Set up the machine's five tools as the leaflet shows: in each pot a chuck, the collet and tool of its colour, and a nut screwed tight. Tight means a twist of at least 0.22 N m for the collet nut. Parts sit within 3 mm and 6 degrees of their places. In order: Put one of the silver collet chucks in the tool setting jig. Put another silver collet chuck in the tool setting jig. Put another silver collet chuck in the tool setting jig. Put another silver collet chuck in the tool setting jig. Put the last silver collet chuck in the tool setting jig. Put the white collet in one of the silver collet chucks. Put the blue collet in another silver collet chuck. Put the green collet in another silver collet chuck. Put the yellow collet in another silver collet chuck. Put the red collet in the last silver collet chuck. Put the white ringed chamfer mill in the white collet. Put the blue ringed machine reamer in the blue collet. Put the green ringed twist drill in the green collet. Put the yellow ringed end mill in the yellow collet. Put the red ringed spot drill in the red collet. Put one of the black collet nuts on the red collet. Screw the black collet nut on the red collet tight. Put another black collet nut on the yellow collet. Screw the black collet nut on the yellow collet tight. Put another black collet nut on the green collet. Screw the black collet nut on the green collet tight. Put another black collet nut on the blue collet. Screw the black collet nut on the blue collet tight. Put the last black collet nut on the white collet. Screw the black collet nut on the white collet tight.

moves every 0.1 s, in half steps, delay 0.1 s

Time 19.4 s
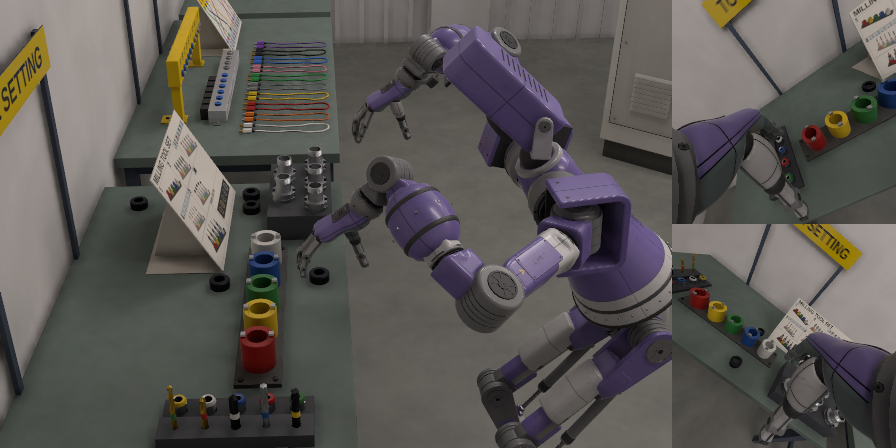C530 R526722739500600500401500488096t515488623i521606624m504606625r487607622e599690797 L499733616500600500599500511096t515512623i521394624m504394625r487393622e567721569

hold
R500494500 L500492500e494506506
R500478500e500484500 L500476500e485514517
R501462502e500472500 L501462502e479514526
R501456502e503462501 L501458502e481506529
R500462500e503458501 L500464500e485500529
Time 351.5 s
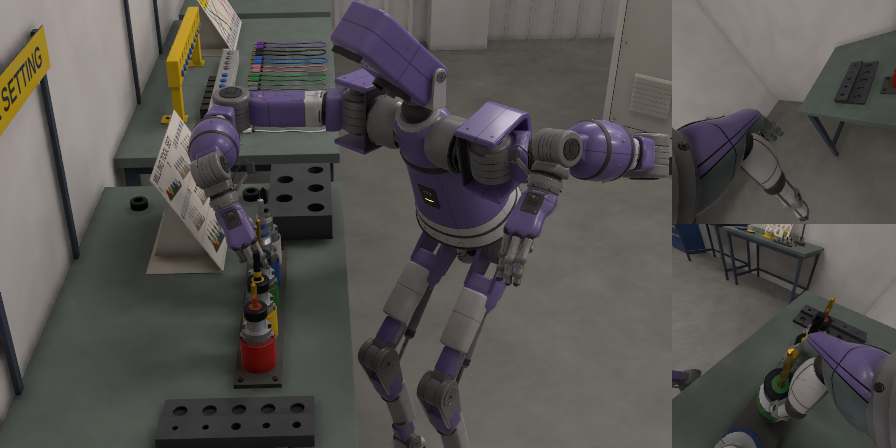C530 R455765673531593522514518403043t512518624i524576626m506576625r490541562e434711760 L584723601500600500554500584096t515512623i521394624m504394625r487393622e656698662

R500500504498576501500
R499500503500562500500t509535489i498483496m500483494r500501497
R500500500500544500500t511534489m499482494e504488524
R500500500500524500500t514534490r500501497
R502502499500510500500
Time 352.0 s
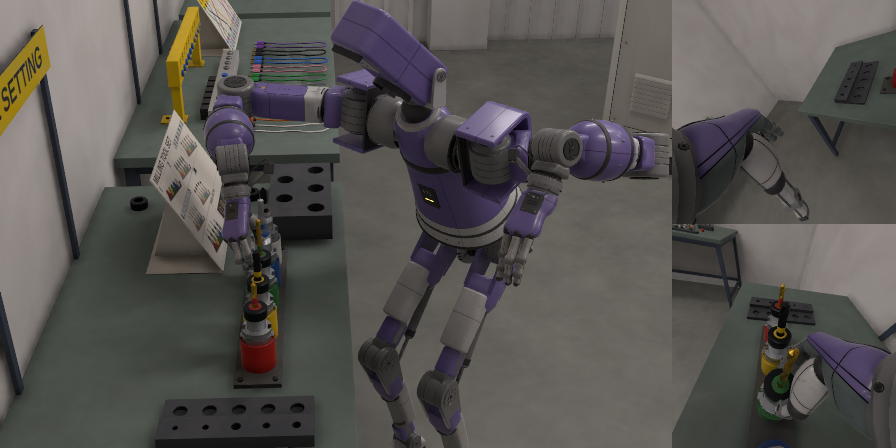C530 R455764673537593504468517407040t508520623i525575625m506575624r490542558e436708768 L584723601500600500554500584096t515512623i521394624m504394625r487393622e656698662

Rt517534489i496483496m499483495r500501498
hold
Rt513525494i497488498m500488497
Rt503508499i500496499m500497499
R503502498t499500500i501500500m501501500r500499501
Rt499499500i501501500m500502500
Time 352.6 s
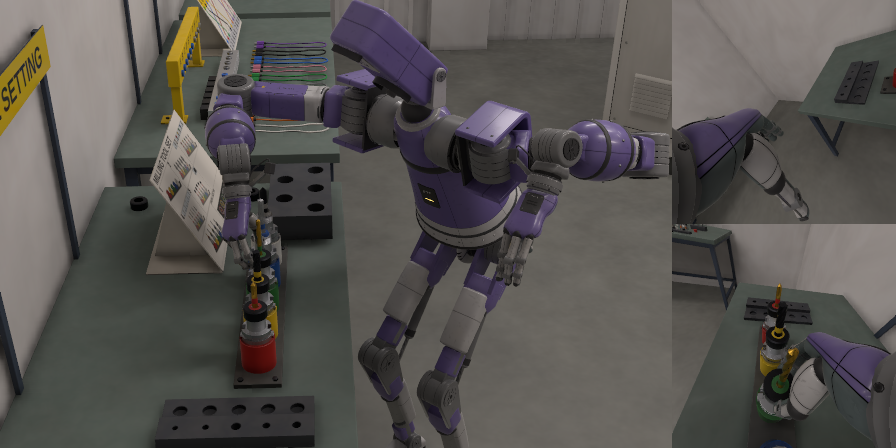C530 R455764673537593504467517407042t508518624i525575625m506575624r490543556e436708769 L584723601500600500554500584096t515512623i521394624m504394625r487393622e656698662

Rt500499500i500502500m500502500
Rt501499500i500503500m500503500
Rt503493500i500506500m500507500r500499502
Rt506494500i499504500r500499505
Rt507496501m500503501r500499505
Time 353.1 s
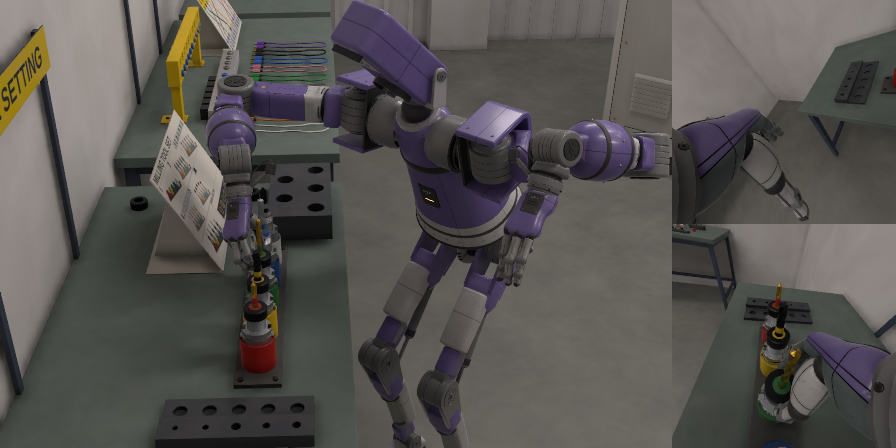C530 R456765673538593504467517407052t508513624i526580625m506581624r490542558e436708768 L584723601500600500554500584096t515512623i521394624m504394625r487393622e656698662

Rt505500501m500499501r500499506
R499500498500496500500i499500500r500499505
R499500498500484500500t501502500
R501500497500468500500
R501500497500450500500
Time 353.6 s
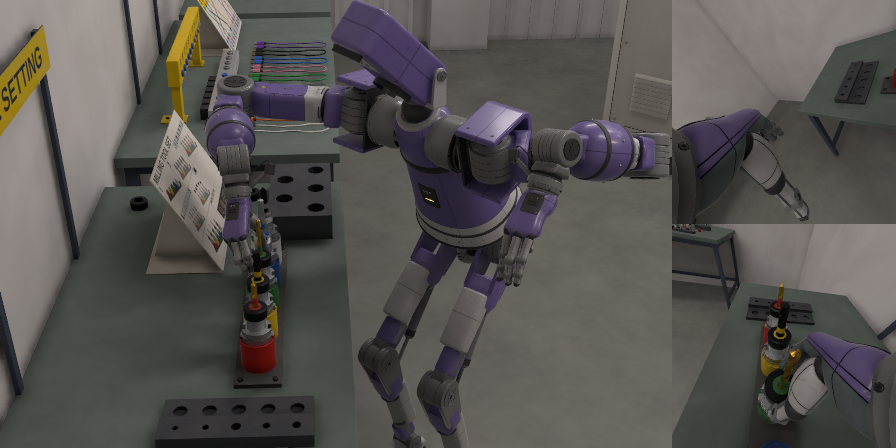C530 R455765673537593507474518405054t514512624i524581625m506582625r490540566e435709767 L584723601500600500554500584096t515512623i521394624m504394625r487393622e656698662

R501498494500436500500t501503500i500497500m500497500
R502500496500432500500t501505500i500495500m500495500
R502500496500432500500i500495500m500495500e496506446
R502500496500446500500t500499500i500495500m500495500
R502500496500462500500t499500500i499500500m500499500
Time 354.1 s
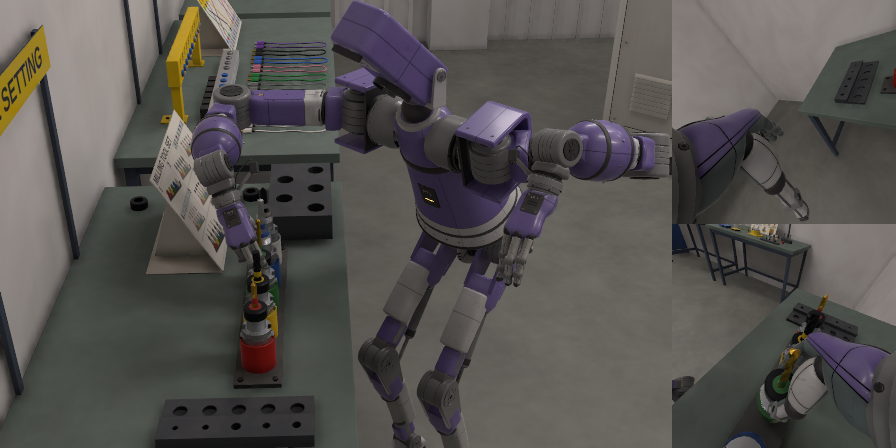C530 R456765673527593526530518406047t516515624i524577625m506577626r490540566e434711755 L584723601500600500554500584096t515512623i521394624m504394625r487393622e656698662

R502500499500480500500t500519497i499492499m500492498r500500499
Rt503536490i498485497m500485495r500500497
Rt505545484i498478495m500480493
R500500500500500500500i498478494r500500497
Rt505544483i498476493m500477492r500500497
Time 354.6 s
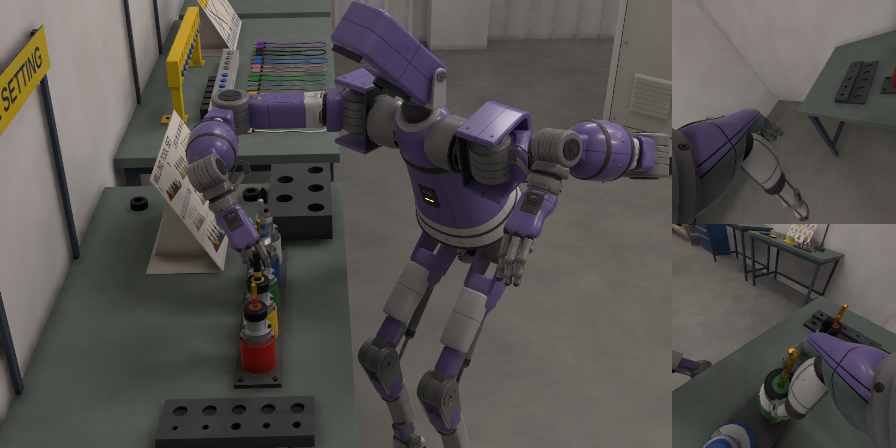C530 R456765673524593529542517411042t515518624i524575625m506576625r490540563e434712753 L584723601500600500554500584096t515512623i521394624m504394625r487393622e656698662

hold
R500500500500504500500r500500497
R500500500500516500500r500501497
R501500502500530500500
R498500501500538500500
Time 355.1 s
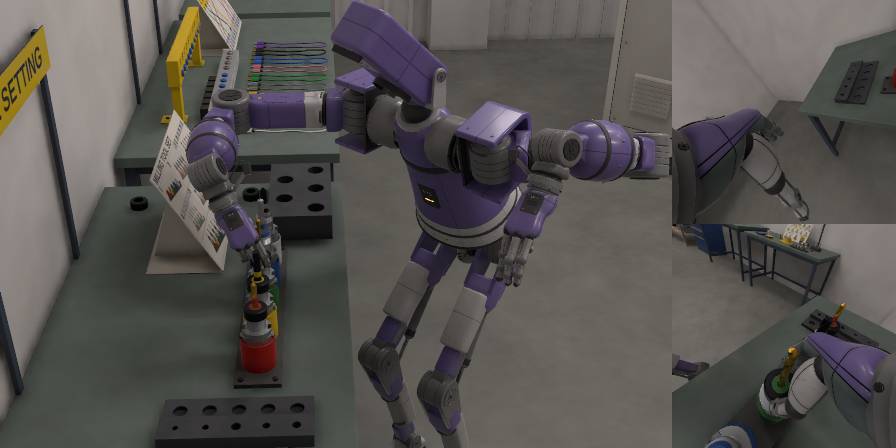C530 R456765673526593527535517408041t513518624i525574625m507575625r490541558e434711756 L584723601500600500554500584096t515512623i521394624m504394625r487393622e656698662

R498500501500534500500t510544483m498477492r500501498e501488528
R497500499500522500500
Rt515544483m498476491
Rt516544483r500501499
hold
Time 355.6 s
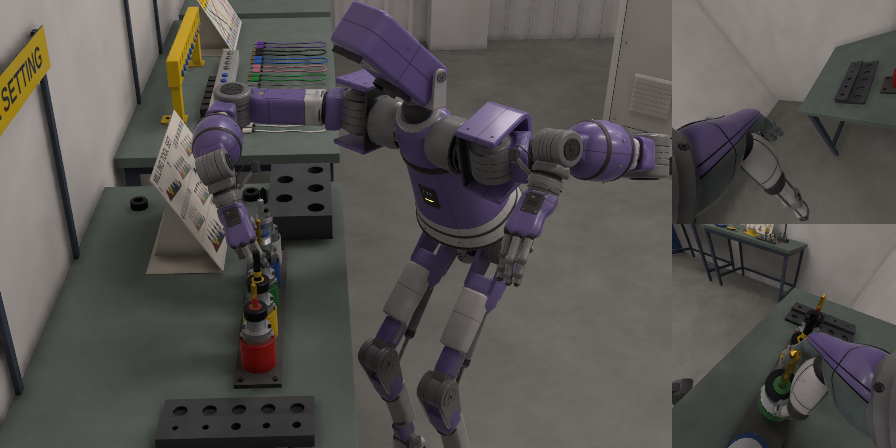C530 R456765673531593522517518403041t509519624i525574625m506576625r490542556e434710759 L584723601500600500554500584096t515512623i521394624m504394625r487393622e656698662

Rt511532491i497484496m499483495
Rt503510499i499495499m500495499
Rt499500500i500501500m500501500r500499501
Rt500499500i500501500m500502500
Rt500499500i500502500m500502500
Rt500499500i500502500m500502500
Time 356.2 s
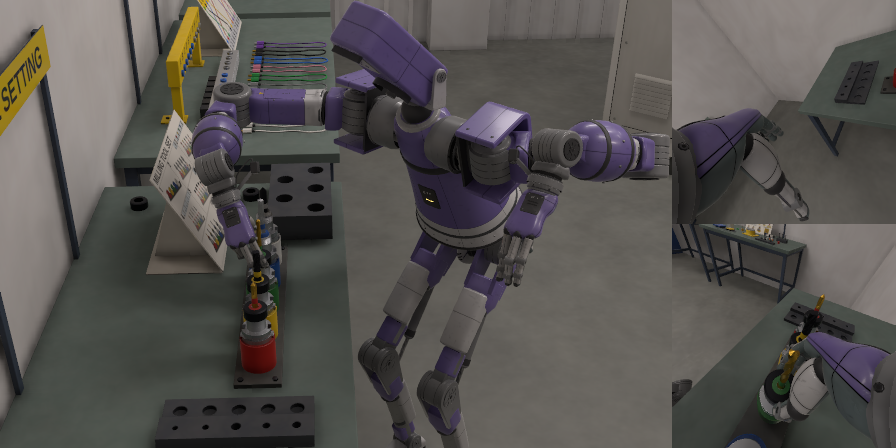C530 R455765673531593522516517403046t509515624i526576625m506578625r490542557e434710759 L584723601500600500554500584096t515512623i521394624m504394625r487393622e656698662

Rt501494500i499506500m500506500r500500502
Rt504492500i499507500m500506500r500499505
Rt505495500i498505500m500504500r500499505
Rt504500500i499501500m500500499r500499506
Rm500499500r500499505
Rt501502500
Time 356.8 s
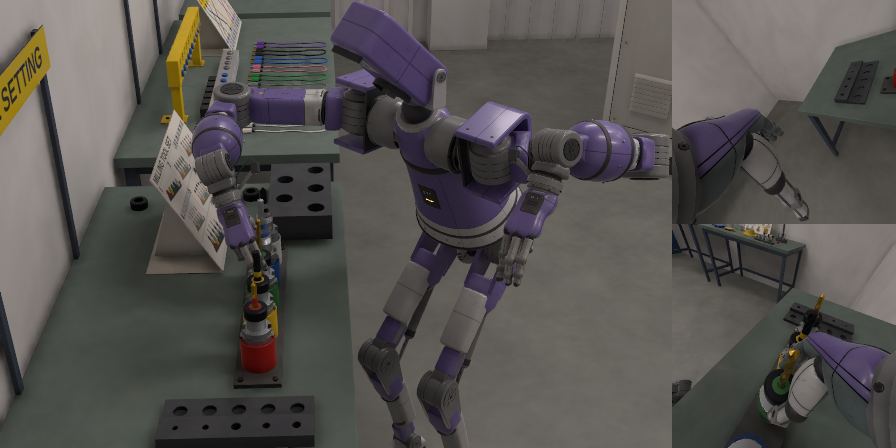C530 R456765673531593522516517403058t514510624i524582625m506583625r490540563e434710759 L584723601500600500554500584096t515512623i521394624m504394625r487393622e656698662

R500496500500498500500t501498500i500504500m500503500
R500488500500490500500t501497500m500504500
R502478499500478500500
R502466499500464500500
R501454497500456500500
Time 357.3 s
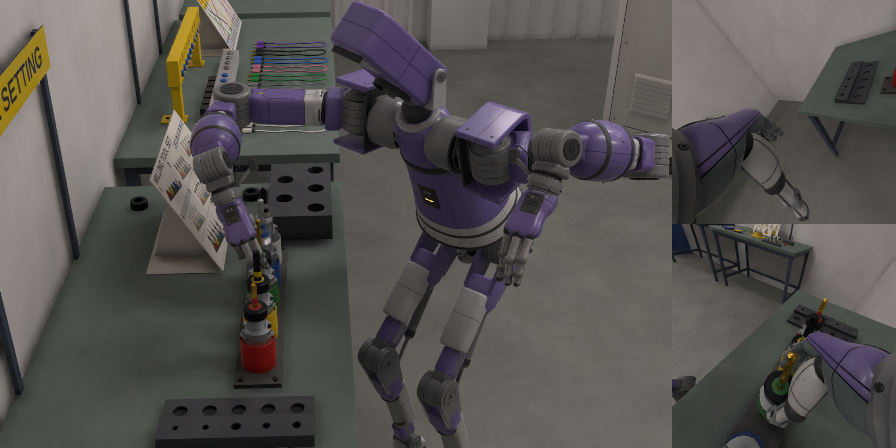C530 R456761673528593525527517405063t515508624i524586625m506586625r490540566e434709756 L584723601500600500554500584096t515512623i521394624m504394625r487393622e656698662

R502448496500450500500
R503448498500448500500
R504448500502448499500e506474446
R503446498502448499500e509474447
R503448498501448502500e510478446
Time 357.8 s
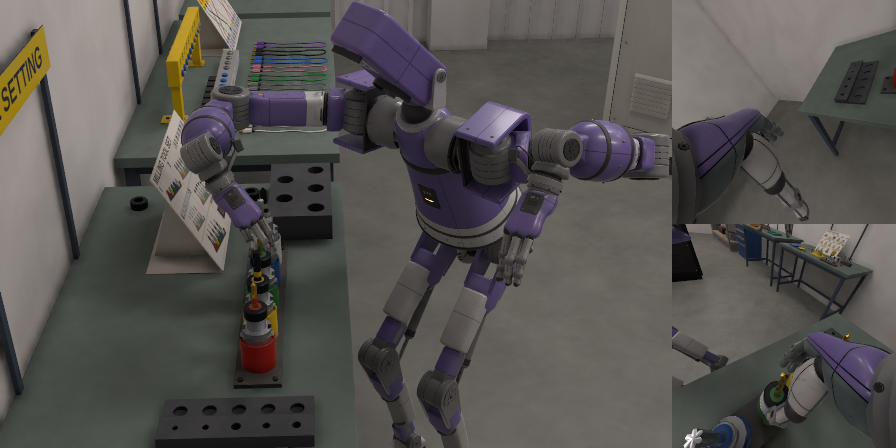C530 R456747673514593535567517428063t515508624i524586625m506586625r490540566e435704743 L584723601500600500554500584096t515512623i521394624m504394625r487393622e656698662

R503448498501450502500e512478445
R502444499500460500500e512476456
R503446501500472500500e511476469
R501456502500484500500e509476480
R500468500e505486490
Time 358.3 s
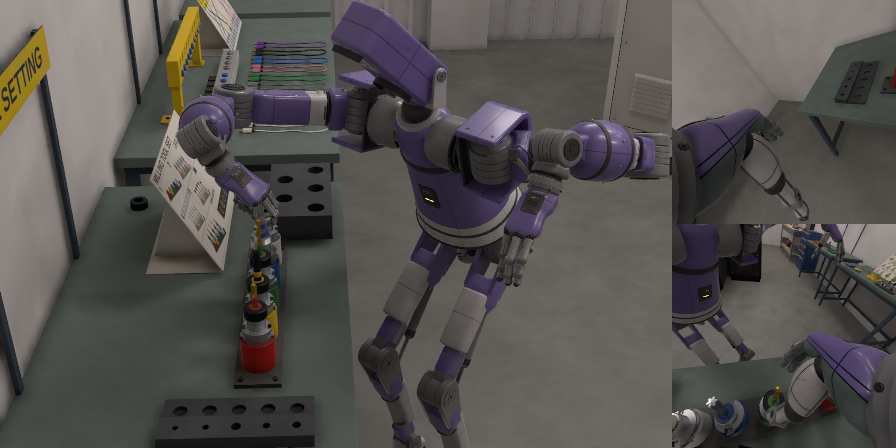C530 R456733672500593537588517457063t515508624i524586625m506586625r490540566e438698733 L584723601500600500554500584096t515512623i521394624m504394625r487393622e656698662

R500484500e502492496
Re500500500
hold
hold
hold
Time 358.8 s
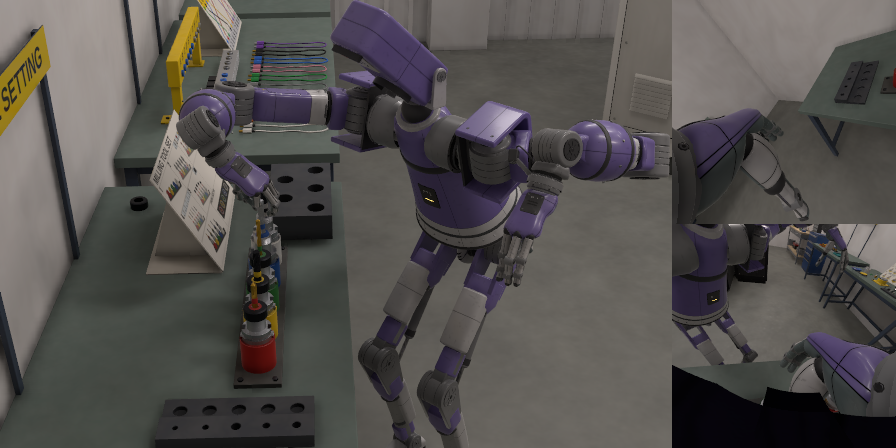C530 R456730673500593537589517458063t515508624i524586625m506586625r490540566e439698733 L584723601500600500554500584096t515512623i521394624m504394625r487393622e656698662

R497502502500502500500
R488502508501506497500
R476502515500510496500
R464504526498516494500
R454506536499520491500
R447508546497524488500
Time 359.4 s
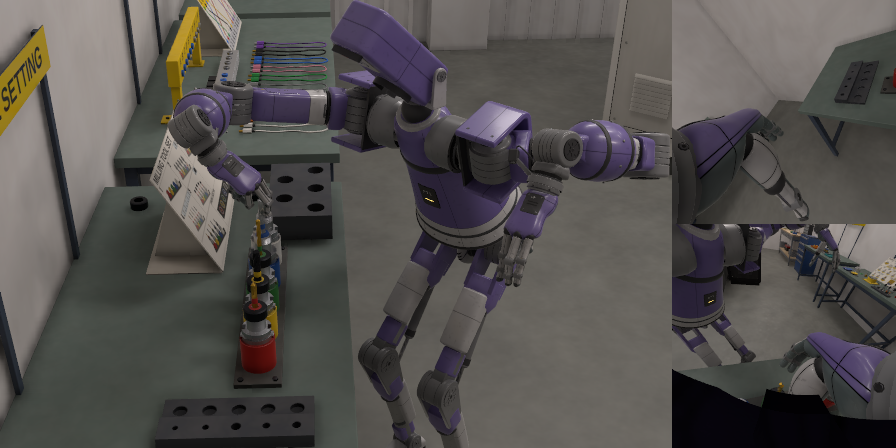C530 R450731677507593536585514449063t515508624i524586625m506586625r490540566e436700740 L584723601500600500554500584096t515512623i521394624m504394625r487393622e656698662

R438510559496530486500
R431512570496534486500
R428514584497538488500
R427516597499540487500
R427518611497544485500
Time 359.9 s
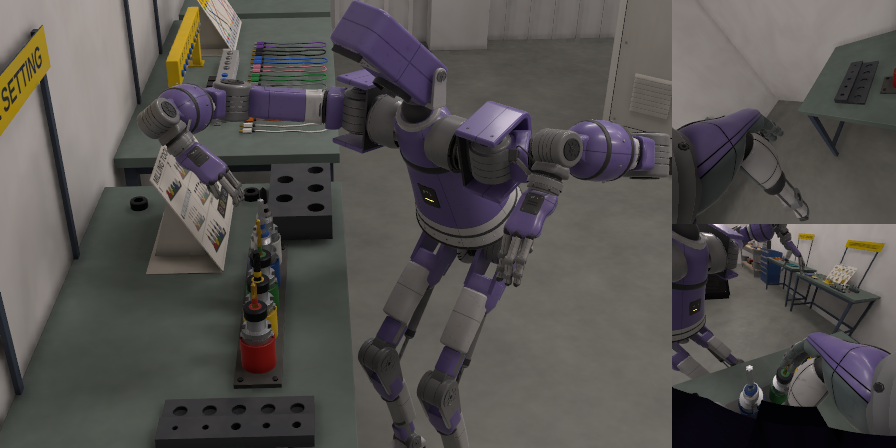C530 R433734695528592528567502425063t515508624i524586625m506586625r490540566e435707763 L584723601500600500554500584096t515512623i521394624m504394625r487393622e656698662

R430516624497548488500
R437514638498550489500
R446510649500552488500
R457506654501552490500
R466500662500552493500
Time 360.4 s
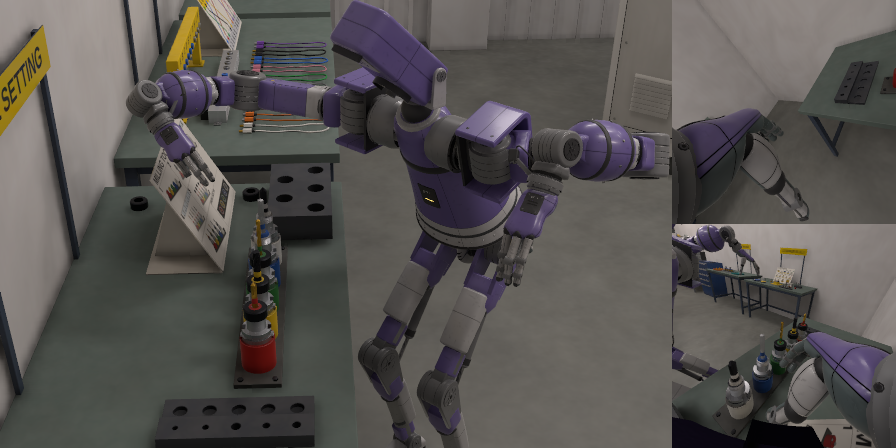C530 R417737730548588507526494404063t515508624i524586625m506586625r490540566e445710793 L584723601500600500554500584096t515512623i521394624m504394625r487393622e656698662

R481494662502550496500
R494488664503550498500
R506482658504548500500e581480578
R518474653506548501500e587472572
R526466640507544503500e583470558
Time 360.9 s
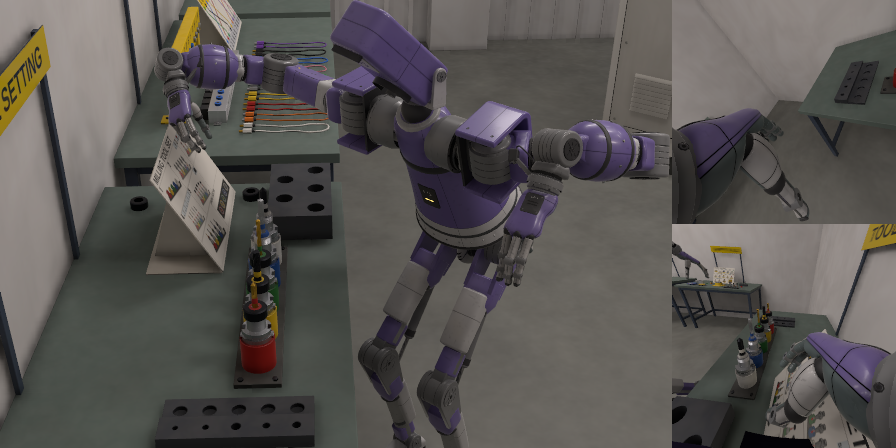C530 R414735773548586486479496402063t515508624i524586625m506586625r490540566e466707817 L584723601500600500554500584096t515512623i521394624m504394625r487393622e656699662

R533462633505542504500e589468550
R538462618507538503500e582468538
R542460602508534505500e576468529
R540462584508528505500e565470520
R536464570506524506500e556474514
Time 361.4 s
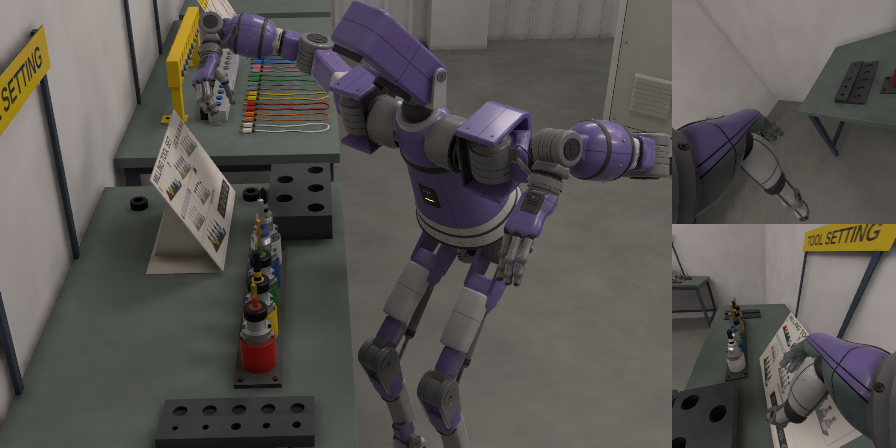C530 R423725804537589474445499416063t515508624i524586625m506586625r490540566e488698827 L584723601500600500554500584096t515512623i521394624m504394625r487393622e656698662

R532468558505520504500e544478510
R527474542504514502500e537484505
R520482527504510502500e524486504
R510492515
R503498505500502500500
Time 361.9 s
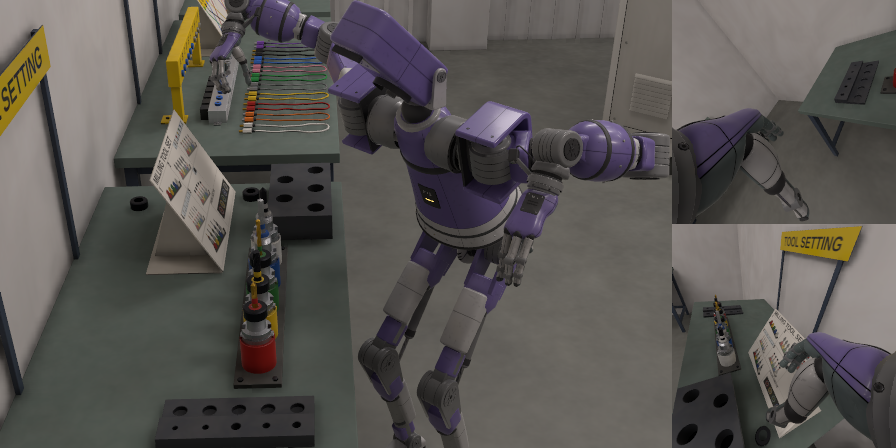C530 R430718817530591473433500426063t515508624i524586625m506586625r490540566e496694828 L584723601500600500554500584096t515512623i521394624m504394625r487393622e656698662

hold
hold
R500504500
R500524500
R499550498
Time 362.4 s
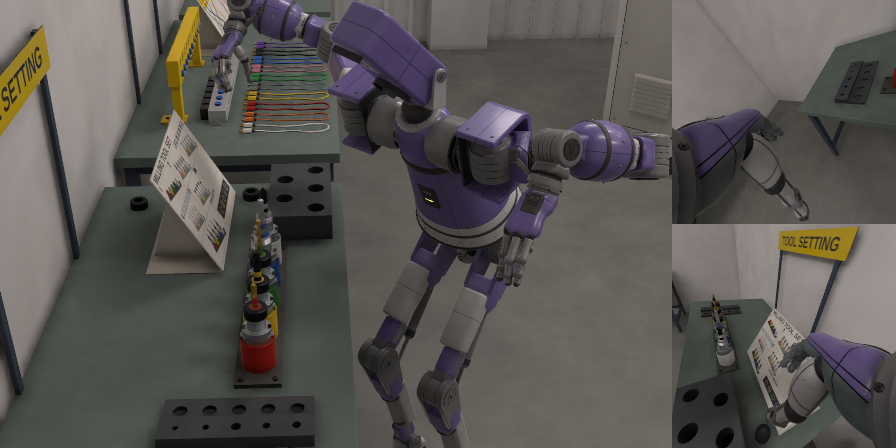C530 R430720817530591473433500426063t515508624i524586625m506586625r490540566e497695829 L584723601500600500554500584096t515512623i521394624m504394625r487393622e656698662

R500576500
R500596500
R500608500
R500612500e509538506
R498610501
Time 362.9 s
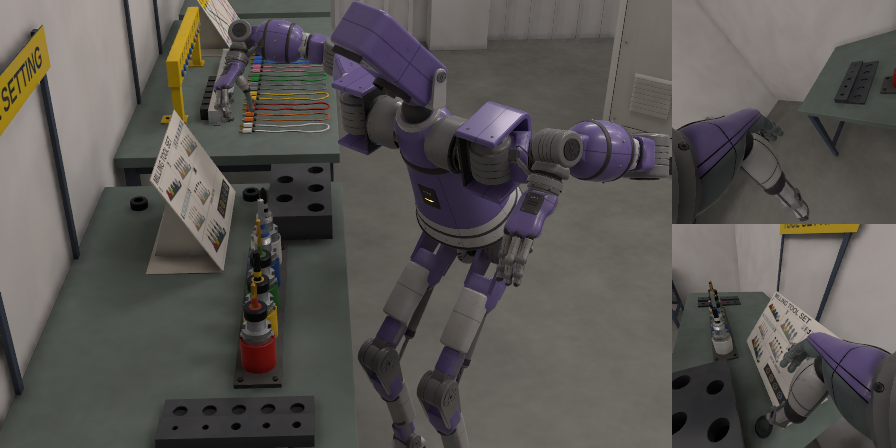C530 R430745817530591472433500426063t515508624i524586625m506586625r490540566e500706831 L584723601500600500554500584096t515512623i521394624m504394625r487393622e656698662

R500610500
R500610500
R500608500
R500606500
R500598500
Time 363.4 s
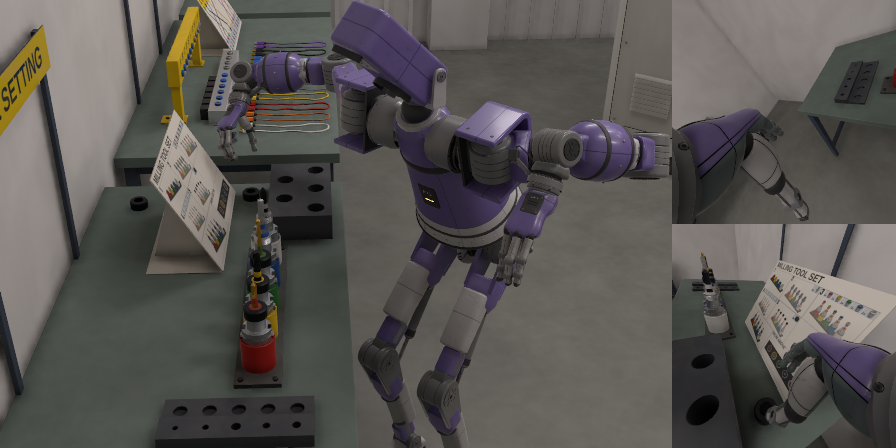C530 R430775817531591472433500426063t515508624i524586625m506586625r490540566e498718831 L584723601500600500554500584096t515512623i521394624m504394625r487393622e656698662

R498574501
R499548503
R501524502
hold
hold
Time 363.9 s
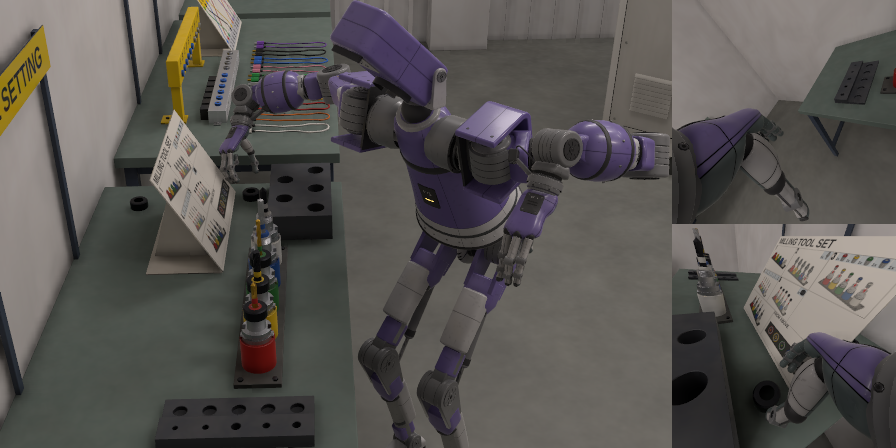C530 R430786817530591473433500426063t515508624i524586625m506586625r490540566e496724830 L584723601500600500554500584096t515512623i521394624m504394625r487393622e656698662

hold
R500500500
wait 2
R504514495t500502500i499499500
R511530491t500508500i499496500m500497500
R514540489t500503500i500497500m500498500
R516542487t500504500i500498500m500498500
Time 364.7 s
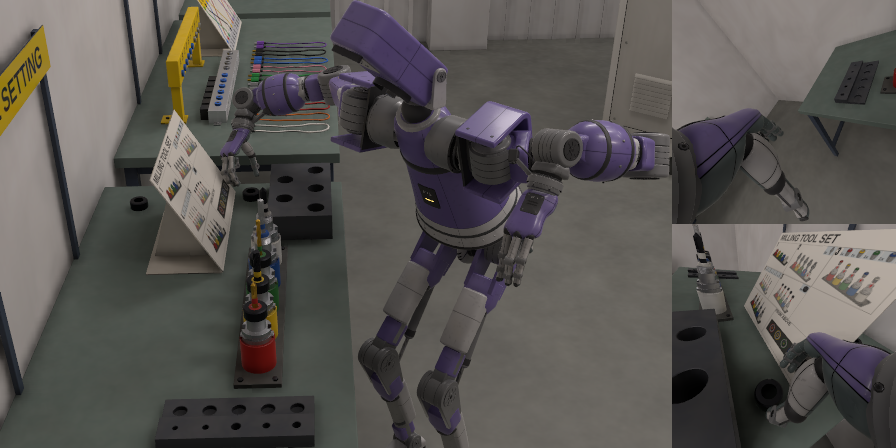C530 R432791816530591473433500426057t515512624i523584625m506585625r490540566e498726830 L584723601500600500554500584096t515512623i521394624m504394625r487393622e656698662

R513538487t501509500i500495500m500495500r500501498
R511530491t500504500r500500501
R505516497t500504500i500495500m500495500r500500501
R502506499t499498500i500499500m500495500
Rm500495500
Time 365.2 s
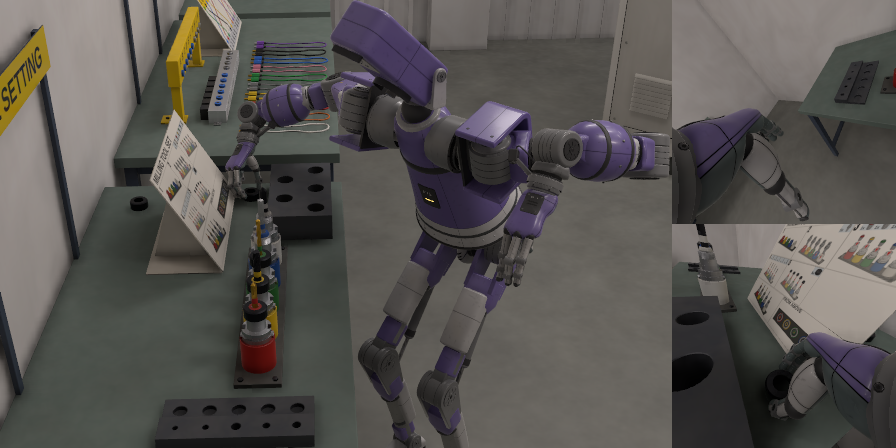C530 R434798813530591473433500426047t515517624i524579625m506579625r490540566e499729829 L584723601500600500554500584096t515512623i521394624m504394625r487393622e656698662

Rt500499500i500499500m500499500
Rt501509499i500496500m500497499r500500498
Rt501517497i499492499m500494498r500500497
Rt501520496i499490498m500491497
Ri499491499r500500497
Rt501519497i499490499m500490498r500500497
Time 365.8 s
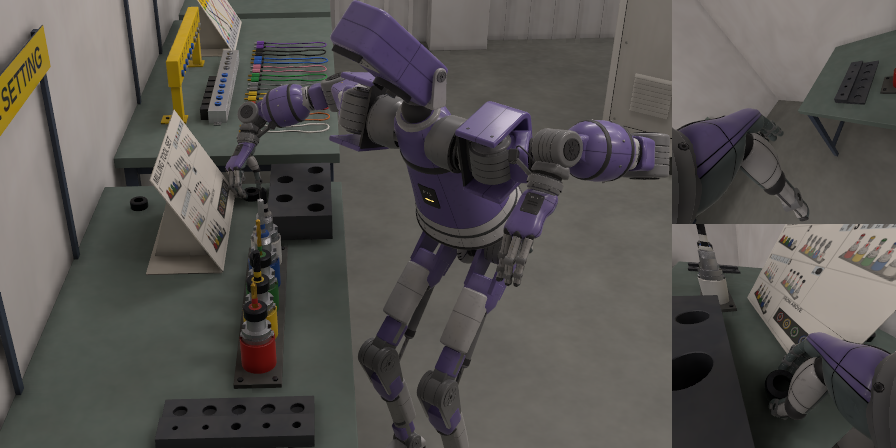C530 R434798813530591473433500426043t515519624i524577625m506576625r490540563e499729829 L584723601500600500554500584096t515512623i521394624m504394625r487393622e656698662

Rt501519496
Rr500500497
hold
R500496500r500501497
R500476500500498500500
R501452497500494500500
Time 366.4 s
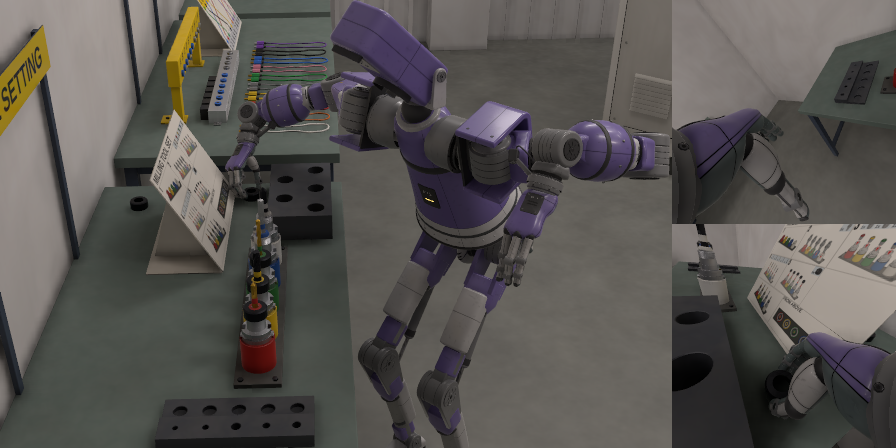C530 R434797813530591473433500426042t515519624i524577625m506576625r490541558e500728829 L584723601500600500554500584096t515512623i521394624m504394625r487393622e656698662

R501428487500488500500r500501498
R504408476500484500500
R506402461500480500500
R509406447499476498500r500501499
R509410432499472498500
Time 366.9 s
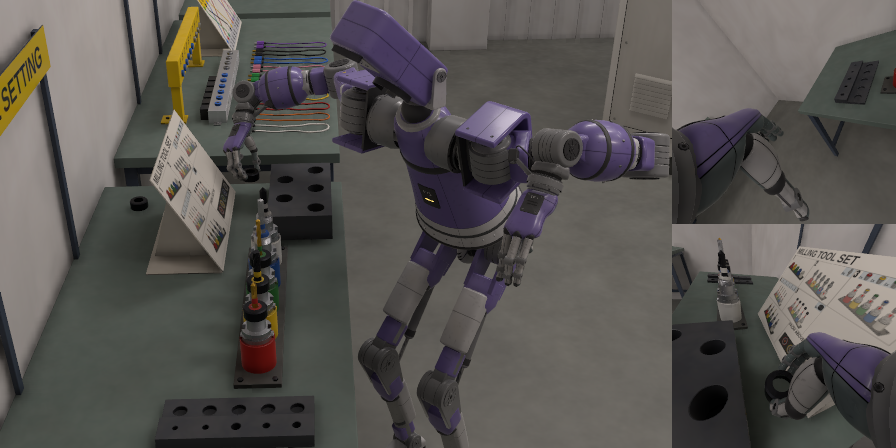C530 R435776807533592478444500417042t515519624i524577625m506576625r490542556e501717831 L584723601500600500554500584096t515512623i521394624m504394625r487393622e656698662

R511418424499472498500
R512424416499470498500
R515432412499470498500
R514438408499468498500
R515442405497466499500
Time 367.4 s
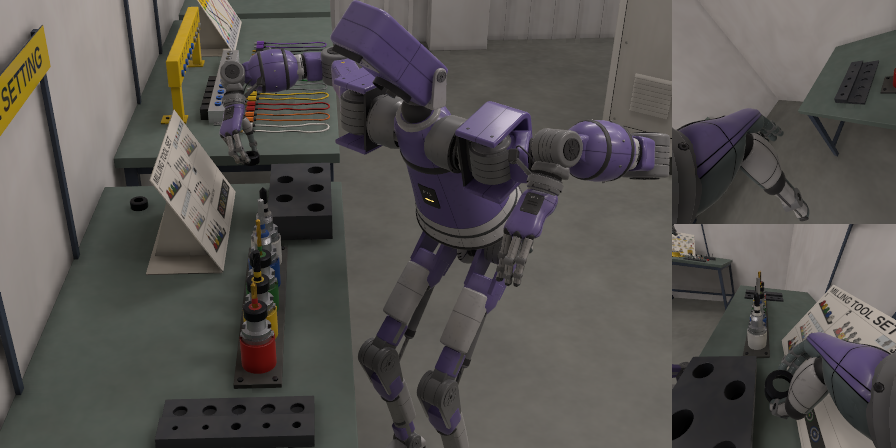C530 R439755786539591488469501405042t515519624i524576625m506576625r490543555e495710830 L584723601500600500554500584096t515512623i521394624m504394625r487393622e656698662

R514446403498468501500
R516450399500466500500
R516454399499466498500
R517458397499466498500
R517460394499468498500
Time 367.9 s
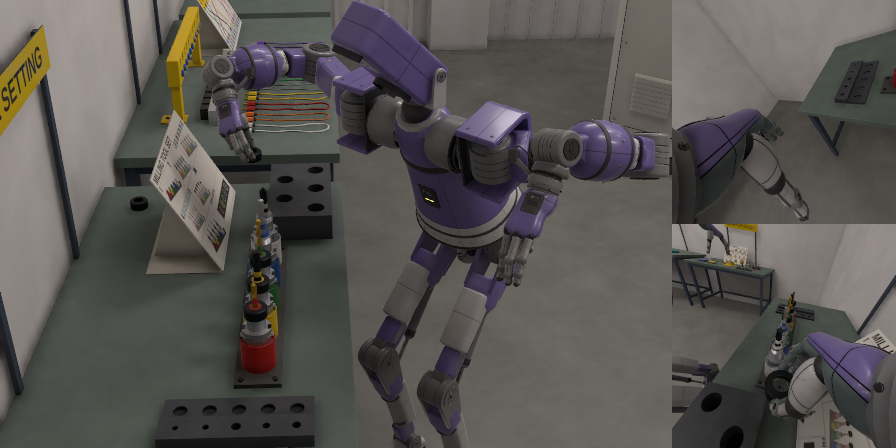C530 R443741759540591501500501400042t515519624i524576625m506576625r490543555e478707824 L584723601500600500554500584096t515512623i521394624m504394625r487393622e656698662

R517464394497468499500
R517468394497468499500
R519472393500470500500
R519474390500470500500
R517478394499472498500
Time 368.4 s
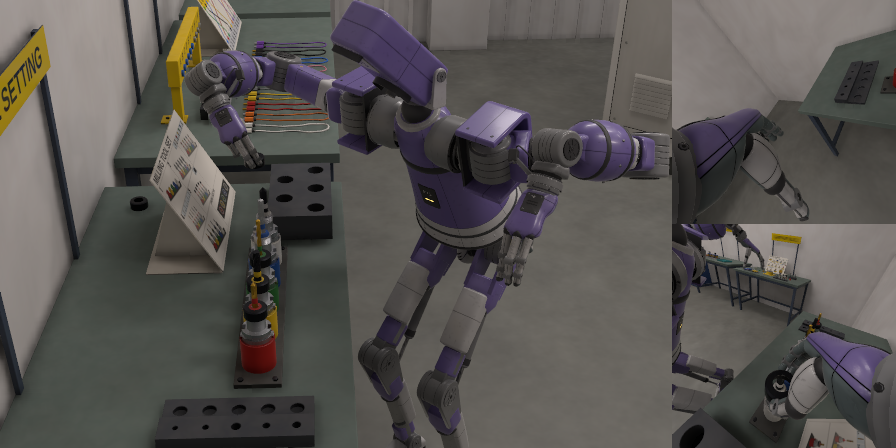C530 R448733731539591513530501405042t515519624i524577625m506576625r490543555e453709805 L584723601500600500554500584096t515512623i521394624m504394625r487393622e656698662

R519482390497474499500
R519488390498476501500e436504394
R518500398498480501500e451498398
R515510412500484500500
R510522441500488500500
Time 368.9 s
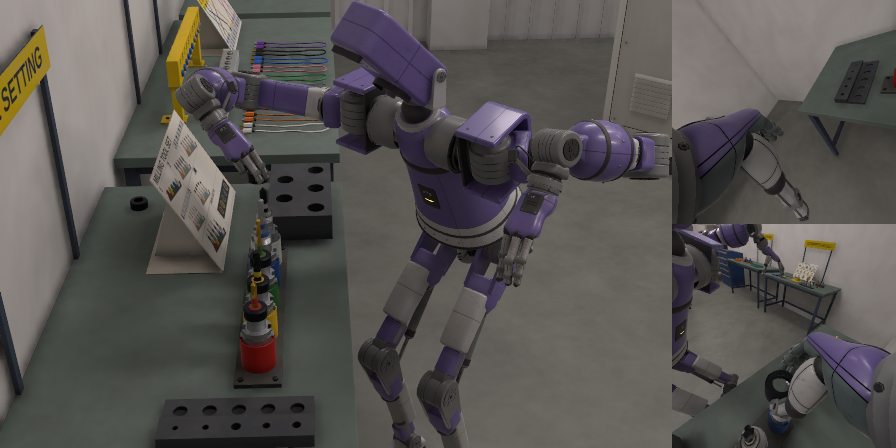C530 R453730703535591521551501414042t515519624i524577625m506576625r490543555e438710777 L584723601500600500554500584096t515512623i521394624m504394625r487393622e656698662

R504528473
R501520494497498499500t503519496i499490498
hold
R500500500
hold
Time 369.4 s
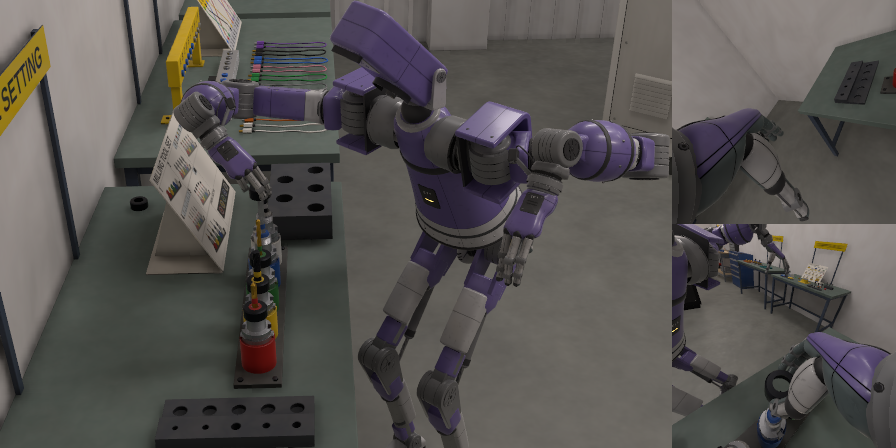C530 R454735697534591522555500416042t516519624i524576625m506576625r490543555e437712774 L584723601500600500554500584096t515512623i521394624m504394625r487393622e656698662

hold
hold
R498500501499500503500
R498506501499500506500
R498520501
R499536503
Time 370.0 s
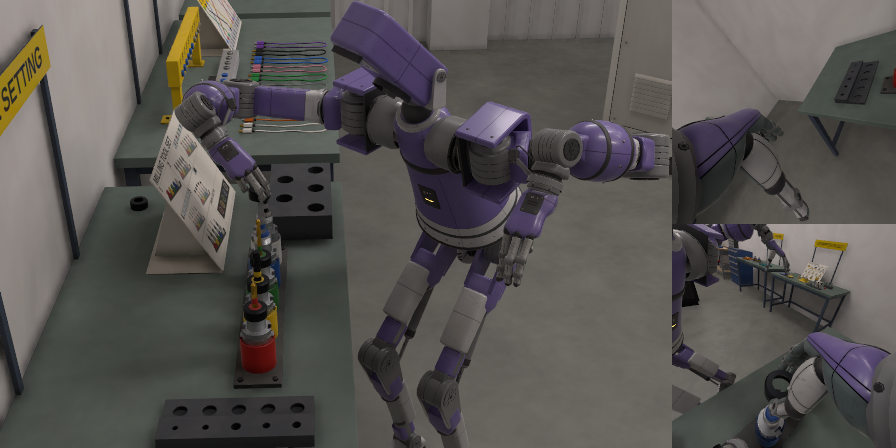C530 R454737697532592522555501416042t516519624i524576625m506576625r490543555e437712775 L584723601500600500554500584096t515512623i521394624m504394625r487393622e656698662

R500548500t500520496
R500552500
R500554500
R500556500
R500554500
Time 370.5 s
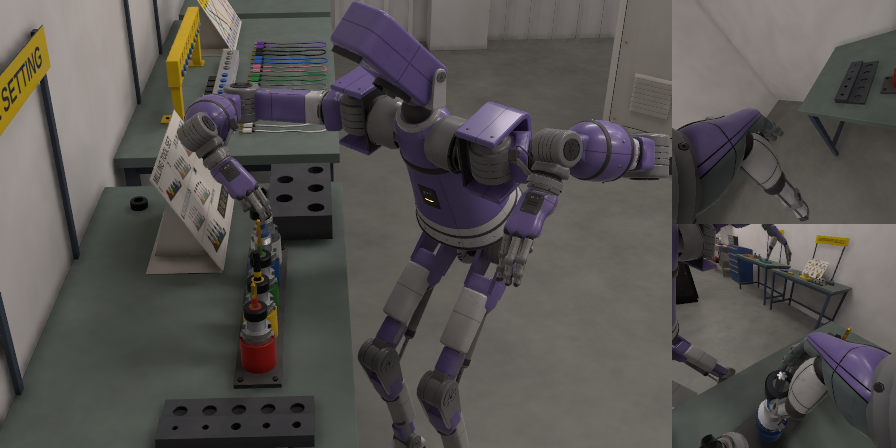C530 R454751698532592522555501416042t514519624i524576625m506576625r490543555e438716777 L584723601500600500554500584096t515512623i521394624m504394625r487393622e656698662

R500550500
R500538500
R500526500
R500520500
R500516500
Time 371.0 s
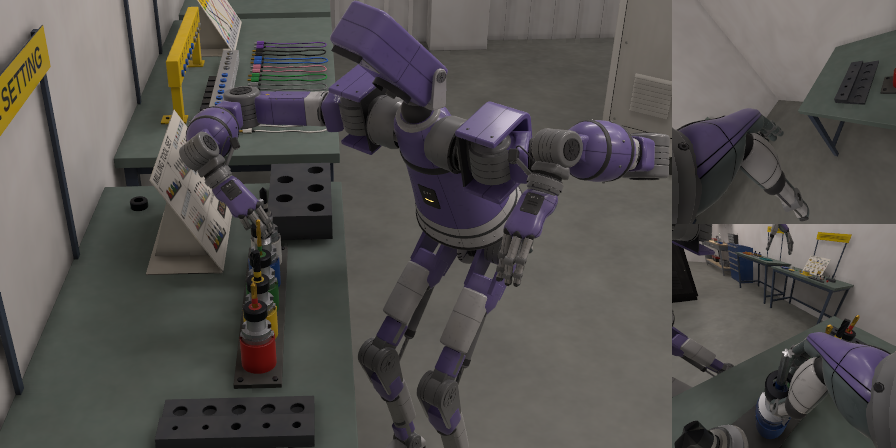C530 R454761698532592522555501416042t514519624i524576625m506576625r490543555e438719777 L584723601500600500554500584096t515512623i521394624m504394625r487393622e656698662

R500516500
R500514500
R500510500t503520496
Re499492498
hold
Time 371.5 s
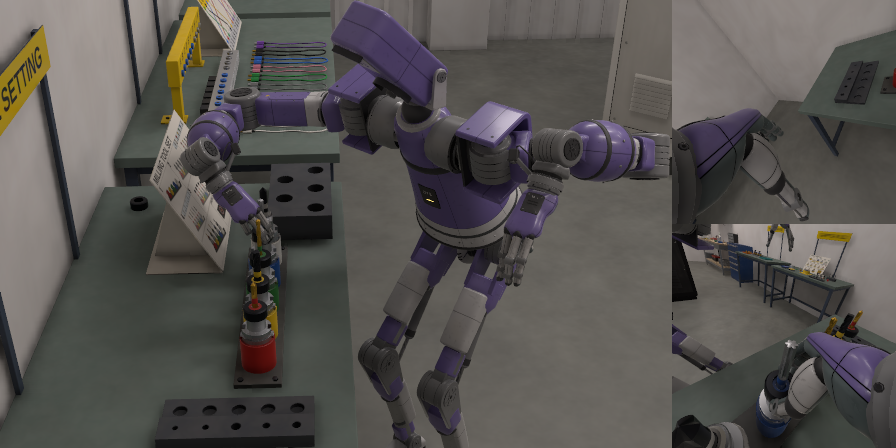C530 R454763698532592522555501416042t516518624i524576625m507576625r490543555e438719777 L584723601500600500554500584096t515512623i521394624m504394625r487393622e656698662

hold
R498502501501516502500
R498504501501530502500t500515497i499493499m499494499
R498504501500536500500t500505500i500498500m500498500
R498504501500530500500t500499500i500501500m500501500
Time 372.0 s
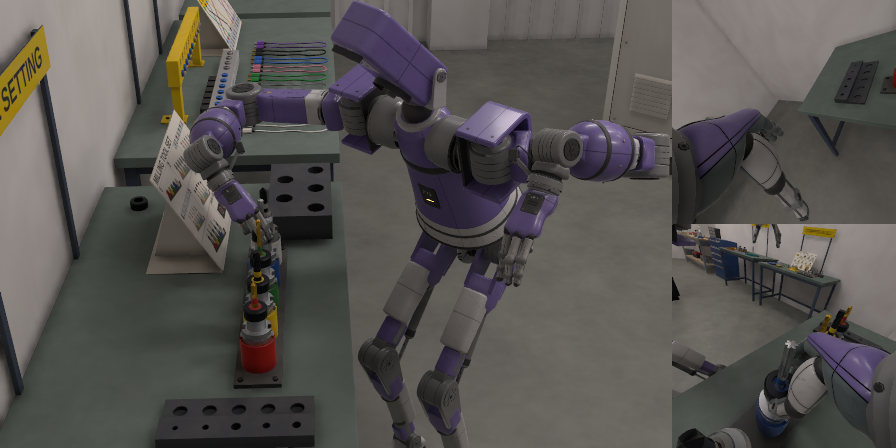C530 R454763698535592516540501408043t516518624i524576625m506576625r490543555e440718783 L584723602500600500554500584096t515512623i521394624m504394625r487393622e656698662

R500502500504500502500t500499500i500502500m500502500
R502502496506466506500t500499500i500502500m500502500
R505500492508432509500t500498500i500502500m500502500
R507500493509408513500t500496500i500503500m500504500e472508390
R510498493508398516500m500503500e478502385
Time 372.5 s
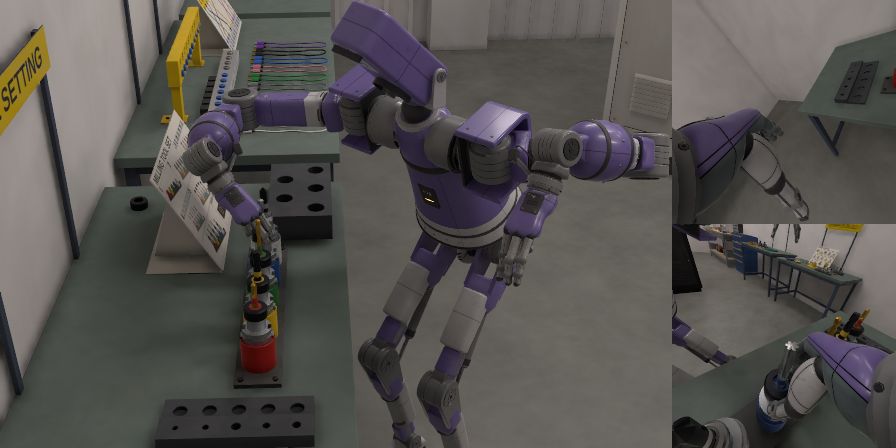C530 R454764697519593531572509431050t516514624i524580625m507579625r490543555e436720769 L584723601500600500554500584096t515512623i521394624m504394625r487393622e656698662

R509498496505398516500r500499503e488498396
R509498499503398512500t499499500r500498506e495498411
R508500502500398507500t499500500r500497507e499494425
R507498503499396503500r500498506e501470435
R507498503501396502500r500500505e503440441
